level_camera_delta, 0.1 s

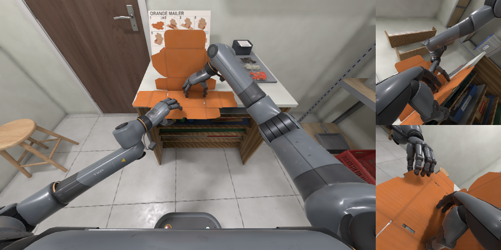R 41 410 556, -1 100 10, -100 -1 4, 75, tips 16 1 123, 28 92 124, 6 92 124, -17 92 121. L -58 414 413, 48 68 56, -45 73 -51, 53, tips 17 -12 124, 27 -81 125, 6 -82 124, -16 -82 121. Base. Head 0 50. Camera 1228, 0 76 65, 100 0 0

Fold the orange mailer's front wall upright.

R502517503499501498499t501500500i500499500m500500500r500500500 L499480514498493502499t500500499i500500500m500500500r500500500 B500500500 E499500
